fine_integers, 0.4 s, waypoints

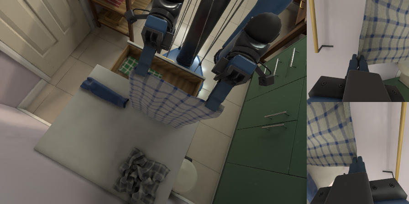R 679 -86 1188, 93 10 -34, 34 4 94, 3. L 677 116 1188, 94 -9 -34, -34 3 -94, 9. Base. Camera 845 3 1521, -30 -6 -95, -45 89 8
67858,-8563,118826,13938,15546,10893,272,67668,11579,118821,-13977,15473,-10850,883,0,0,0

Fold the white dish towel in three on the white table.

67893,-8562,118885,13938,15546,10893,465,67702,11582,118876,-13952,15478,-10872,520,0,12,4
